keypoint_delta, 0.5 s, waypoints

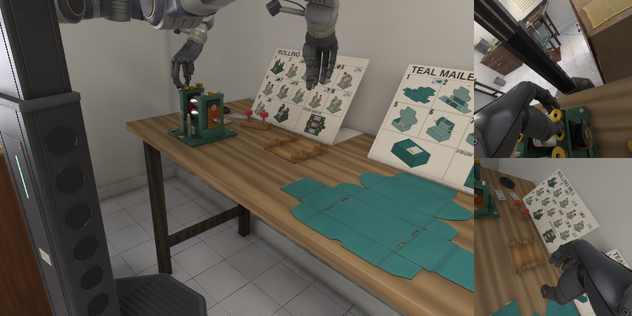R 184 165 833, 0 100 0, 27 0 96, 44, tips 15 17 124, 22 76 126, 4 76 126, -13 76 121, -27 78 109. L -182 234 1142, 0 100 0, 52 0 85, 20, tips 17 -29 125, 24 -64 126, 7 -64 125, -10 -43 56, -22 -42 51. Base. Camera 411, 0 41 91, 100 0 0

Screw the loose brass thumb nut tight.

R500500500t500500500i500501500m500500500l500500500 L499493500473499516530499483t499505499i500494499m500496500r500503504l501503503 B500500500
